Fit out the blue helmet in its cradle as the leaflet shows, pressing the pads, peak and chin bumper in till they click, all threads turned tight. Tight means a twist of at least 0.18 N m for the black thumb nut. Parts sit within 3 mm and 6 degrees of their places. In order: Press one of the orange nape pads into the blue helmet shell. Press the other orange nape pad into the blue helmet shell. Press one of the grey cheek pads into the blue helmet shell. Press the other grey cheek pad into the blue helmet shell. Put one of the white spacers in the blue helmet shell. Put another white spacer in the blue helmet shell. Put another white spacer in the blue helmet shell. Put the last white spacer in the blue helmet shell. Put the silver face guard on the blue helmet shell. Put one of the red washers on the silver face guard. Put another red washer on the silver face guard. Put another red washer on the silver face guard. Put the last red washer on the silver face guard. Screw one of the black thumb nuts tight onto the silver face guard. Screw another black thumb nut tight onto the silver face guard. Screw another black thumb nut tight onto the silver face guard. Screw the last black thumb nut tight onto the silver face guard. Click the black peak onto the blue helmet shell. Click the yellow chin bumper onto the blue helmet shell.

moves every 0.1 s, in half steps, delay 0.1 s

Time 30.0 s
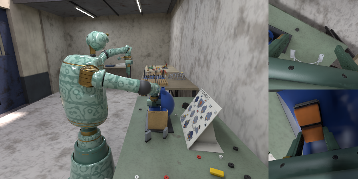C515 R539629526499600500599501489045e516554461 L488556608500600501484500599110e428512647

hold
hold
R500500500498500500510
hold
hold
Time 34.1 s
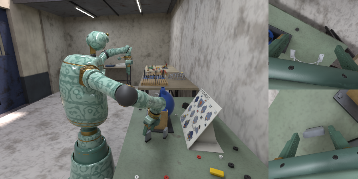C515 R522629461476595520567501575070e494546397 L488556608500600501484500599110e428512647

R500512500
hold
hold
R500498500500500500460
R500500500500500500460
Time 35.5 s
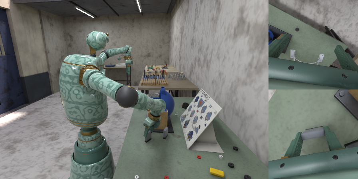C515 R522631461476595520566501575051e494548398 L488556608500600501484500599110e428512647

R500460500
R500428500500502500500
R498406500
R498394500500504500500
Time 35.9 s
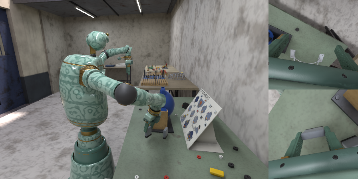C515 R522618461477595520567500574051e492542395 L488556608500600501484500599110e428512647

R498390504500504500500
R497392512500508502500
R496396526500512502500
R493410551500520500500
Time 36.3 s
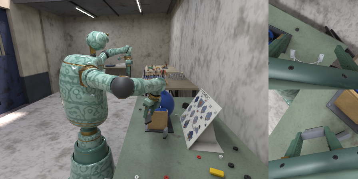C515 R522598462478595522571500571051e490536393 L488556608500600501484500599110e428512647

R488426573502528500500e526474526
R490446591502534502500e540480541
R497460601502536500500e547486550
R503470606502536500500e552490560
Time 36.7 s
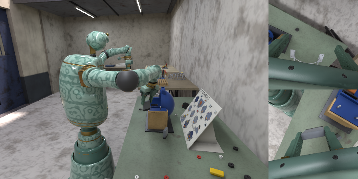C515 R520584478482595525584501555051e495531398 L488556608500600501484499599110e428512647

R514474607502534500500
R526478606502532500500
R533484603502532500500
R540500593502534500500
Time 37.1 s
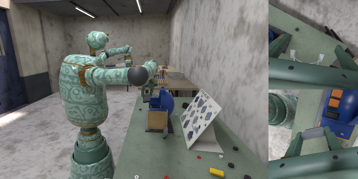C515 R523579500489595529594501533051e507529413 L488556608500600501484499599110e428511647

R547520578502536498500
R550550546500538498500
R552574517500538498500
R544586500502536498500
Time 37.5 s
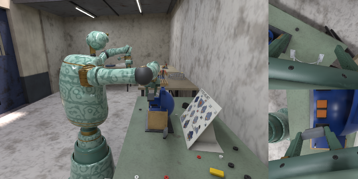C515 R533585514497595530600501508051e513531427 L488556608500600501484500599110e428511647

R536580493502532498500
R521566492500520498500
R508548495500508500500
R500524498500502500500
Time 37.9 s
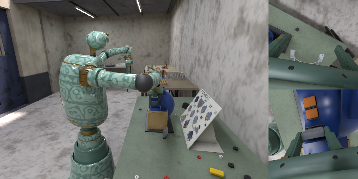C515 R539601513503595531599500489051e514541428 L488556608500600501484500599110e428512647

hold
R500500500
R500500500
hold
R500504500
R498508500500498500500
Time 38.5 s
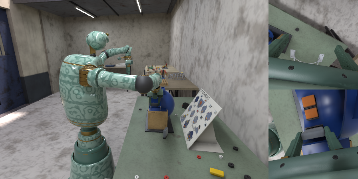C515 R539602513503595531599500489051e514542428 L488556608500600500484500599110e428512647

R498512500
R500512500
R500510500
R500508500
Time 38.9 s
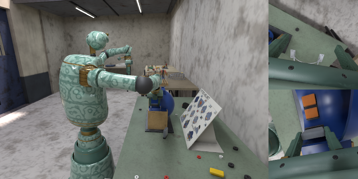C515 R538604513503595531599501490051e514543428 L488556608500600500484500599110e428512647

hold
hold
R500500500
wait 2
R500508500
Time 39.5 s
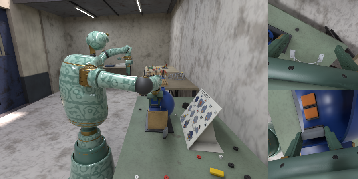C515 R539605513503595531599500490051e514544428 L488556608500600501484500599110e428512647

R500516500
R500520500
R500518502
R498518502
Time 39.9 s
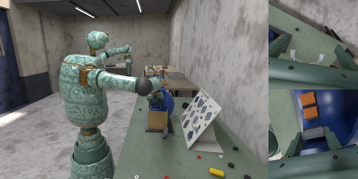C515 R539609513503595531599501490051e514545428 L488556608500600501484500599110e428511647

R498522502
R500526502
R500528504
R500530504
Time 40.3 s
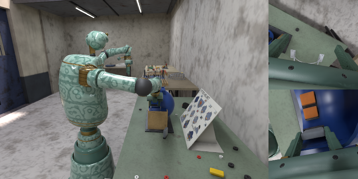C515 R539609513503595531599500489051e513546429 L487556608501600501484500599110e428511647

hold
R500522502
R500514502
R500506500
R500500500
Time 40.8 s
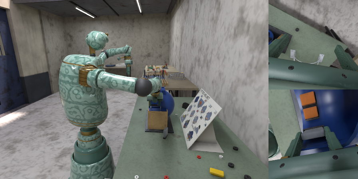C515 R539609513503595531599500489051e513546428 L487556608500600501484500599110e428512647

hold
hold
R498500500500500500510
R498500500500500500505
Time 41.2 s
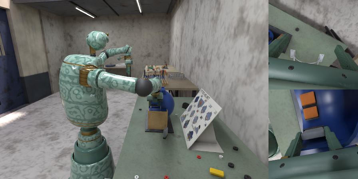C515 R539609513503595531599500490051e513546428 L488556608500600501484500599110e428512647

R502496500
R502478500
R500460500498502500500
R500456498496514500500
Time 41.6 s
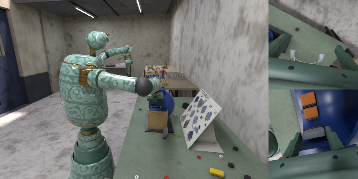C515 R539606513503595531599500489056e514543428 L488556608500600501484500599110e428512647

R500462496492526501500
R497470494490534501500
R493476493490536503500
R491478489490538505500
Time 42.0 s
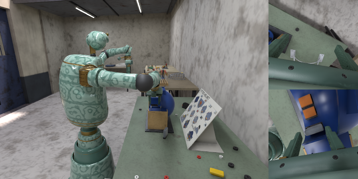C515 R539599512507596526597500474056e514539429 L488556608500600501484500599110e428511647

R491476485490538505514
R490478481490538505500
R490480475490538505500
R489482467491538507500
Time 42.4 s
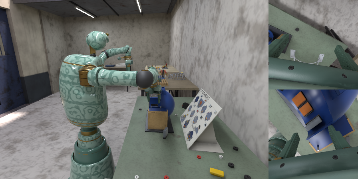C515 R537594509510598517586500448070e515535430 L488556608500600501484500599110e428512647

R490484461491536507500
R492488455493536507500
R492490451493538509500
R493490446493538509500
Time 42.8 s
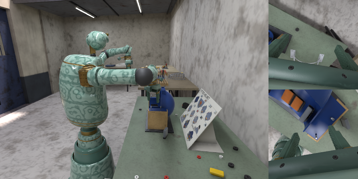C515 R535591500508599507566500425070e513532425 L488556608500600500484500599110e428512647

R491492445493536509500
R491498441495536510500
R489502439495538510500
R487504439495538510500
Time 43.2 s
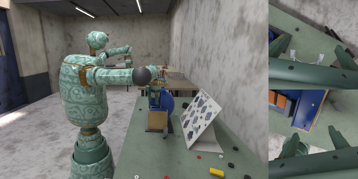C515 R533590488503600501543500410070e509531417 L488556608500600500484500599110e428512647

R486506437495538510500
R484510437497536510500
R484512437499536510500
R482512437499538510500
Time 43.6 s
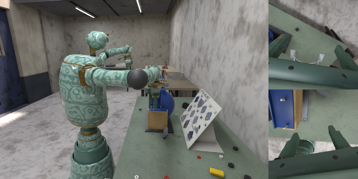C515 R530591477496600499521500402070e505532410 L488556608500600500484500599110e428512647

R482512435499538512500
R482510437499536512500
R485506443499532510500
R488504457501526506500
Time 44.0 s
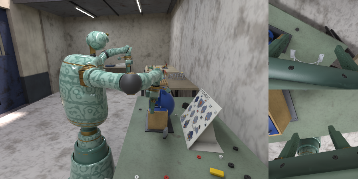C515 R527593463488599501493500400070e498535400 L488556608500600500484500599110e428512647

R492500473500518504500
R497498486
hold
hold
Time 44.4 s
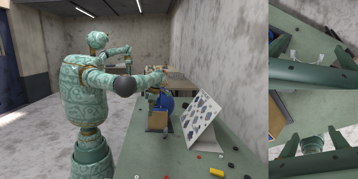C515 R525594457485599503480500402070e493536395 L488556608500600500484500599110e428512647

R500500500
hold
B503499505
B508496514
B514494523
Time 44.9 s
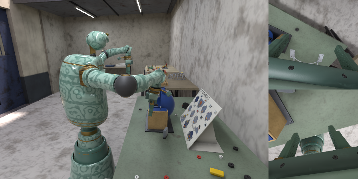C515 R526594458485599502481500402070e494536396 L487556608500600501483500599110e428512647

B520492531
B523490537
B526489542
B526490542
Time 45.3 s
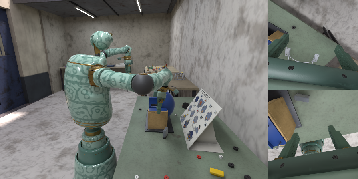C515 R540594466485599501490500400070e511536401 L487556613500600501474500597110e424512646

B525490541
B522491537
B518492530
B513494522
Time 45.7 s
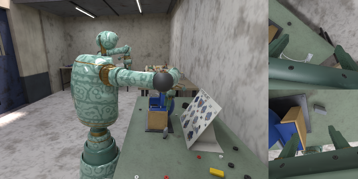C515 R555594479485599499502499400070e534536411 L485556618500600501463500593110e419512644

B507497512
hold
hold
hold
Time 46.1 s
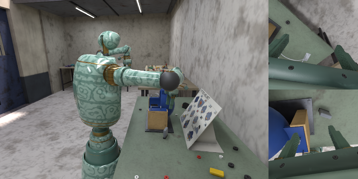C515 R558594483485599499505499400070e542535415 L485556620500600501460500592110e417512643

hold
hold
hold
hold
R497506494500506502500
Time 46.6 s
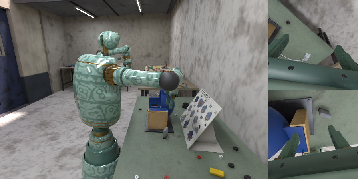C515 R558594483485599499505500400070e542536415 L485556620500600501460500592110e417512643

R495514486500512504500
R489526471501522506500
R482538455501530508500
R478548452501534510500
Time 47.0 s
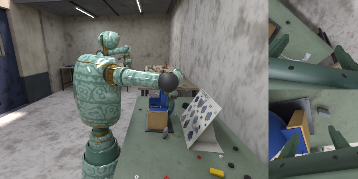C515 R557598478482598501493500400070e538538410 L485556620500600501460500592110e417512643

R478554458503534512500
R481556470503534512500
R484556479503534510500
R489552489503534508500
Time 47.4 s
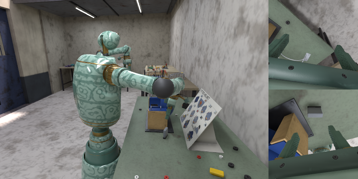C515 R553607471475597507472500404070e533541404 L485556620500600501460500592110e417512643

R493548495505530508500
R498540498505520506500
R500534500502510502500
R500520502500504500500
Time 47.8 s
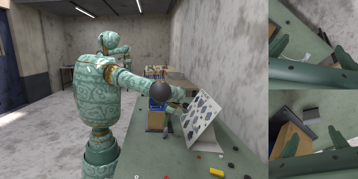C515 R551618469472595515453500412070e530545402 L485556620500600501460500592110e417512643

hold
hold
hold
hold
R500516500
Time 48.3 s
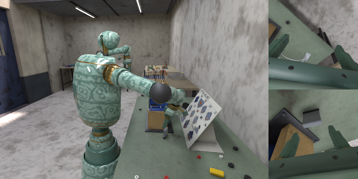C515 R551620470472595515451500413070e530546402 L485556620500600501460500592110e417512643

R498532500
R498544500
R500544500
R500534498
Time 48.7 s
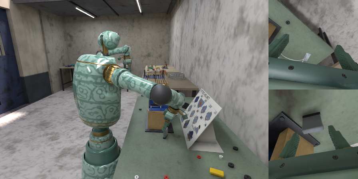C515 R551628470472595515451500413070e531549404 L485556620500600501460500592110e417512643

R500522498
R498512500
hold
hold
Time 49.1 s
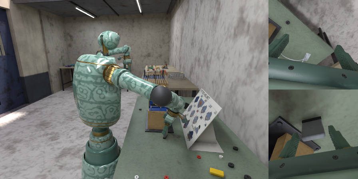C515 R551631470472595515451500413070e532550404 L485556620500600501460500592110e417512643

R500500500500500500460
R500500500500500500460
R500500500500500500460
R500498500500500500490
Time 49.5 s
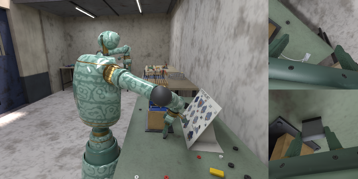C515 R551631470472595515451500413051e532550404 L485556620500600501460500592110e417512643

R500498500500500500490
R500500500500500500490
R500500500
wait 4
R500478500
R500454498500496500500
R500422498500486500500
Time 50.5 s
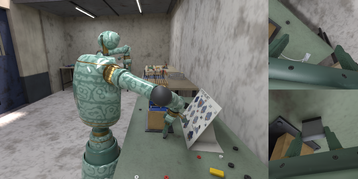C515 R551630470472595515451500413051e531550404 L485556620500600501460500592110e417512643

R498400498500474500500
R498386498500468502500
R498386500500464502500e508460503
R493392511500462502500e517464515
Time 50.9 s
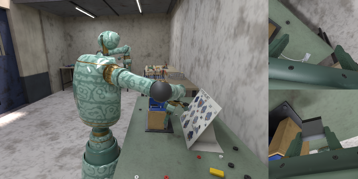C515 R551611469471595511465500406051e531543402 L485556620500600501460500592110e417512643

R486402525500460500500e524468522
R478420542500460500500e536474539
R471436557500460502500e543476550
R462454572498460502500
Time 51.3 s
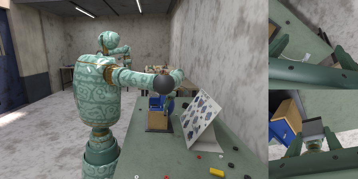C515 R548591474469595503492501400051e535536406 L485556620500600501460499592110e417512643

R457468582500460500500
R456478592500460500500
R456482596500462502500
R457484598502462502500
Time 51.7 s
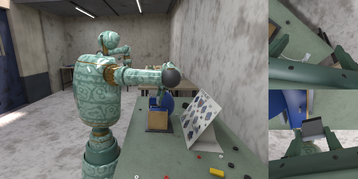C515 R540583490469595493521500402051e546533423 L485556620500600501460499592110e417511643

R461484598502462500500
R465484600502462500500
R471486601502460500500
R482492596502462500500
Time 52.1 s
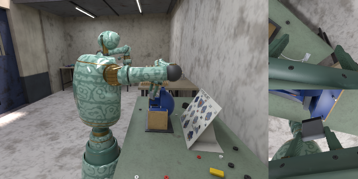C515 R532580511472595485548500412051e554530447 L485556620500600501460499592110e417511643

R494498593502462500500
R508510588502462500500
R521522582502460500500
R539536575502462500500
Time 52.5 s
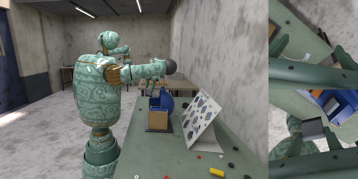C515 R530579531477595478571500429051e553526471 L485556620500600501460499592110e417511643

R550546568502462498500
R551548558502460498500
R544546546502460498500
R533542533502460498500
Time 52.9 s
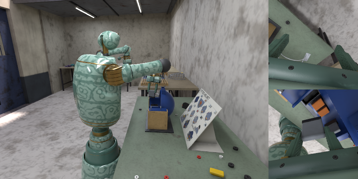C515 R538588545484595472588501452051e548526488 L485556620500600501460499592110e417511643

R524538520502462498500
R515534509502462500500
R508532501500466500500
R504534500500478500500
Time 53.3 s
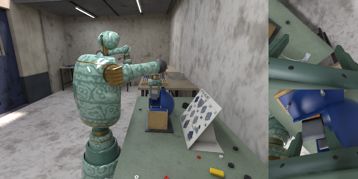C515 R543597550493595469598501482051e544529496 L485556620500600501460500592110e417511643

R500532498500490500500
R500520498
hold
R500502500
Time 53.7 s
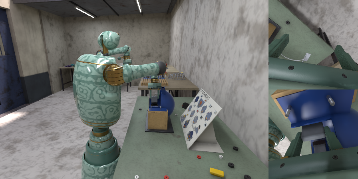C515 R543602550496595469599501489051e544531497 L485556620500600501460500592110e417512643

R500500500
R500500500
R500502500
R498508502
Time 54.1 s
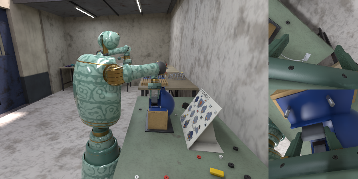C515 R543602550496595469599501489051e544531497 L485556620500600501460500592110e417511643

R498512502
R500514500
R500512500
R500508500
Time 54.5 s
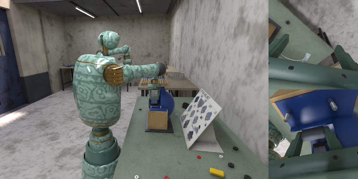C515 R543605550496595469599501489051e544533497 L485556620500600501460500592110e417511643

R500506500502498500500
hold
hold
hold
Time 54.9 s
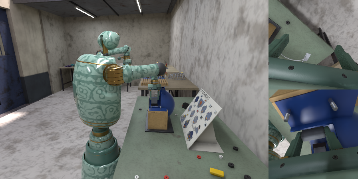C515 R543605550496595469599501490051e544533497 L484556620500600501460500592110e417511643

R500508500
R500506500
R500506498
hold
R498504500
R498504502
R500506502
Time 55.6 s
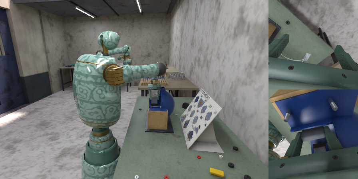C515 R543605550496595470599501490051e544533497 L485556620500600501460500592110e417512643

R502506500
hold
R502504498
R504504498
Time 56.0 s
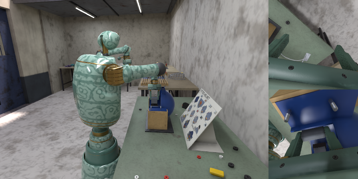C515 R543605550496595469599501490051e544533497 L484556620500600501460500592110e417511643

R504504496
R501506494
hold
R498504496
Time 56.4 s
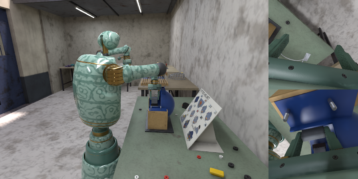C515 R543605550496595470599501490051e544533496 L484556620500600501460500592110e417511643

R496506496
R494506497
R494506499498500500500
R496504502
R500500502
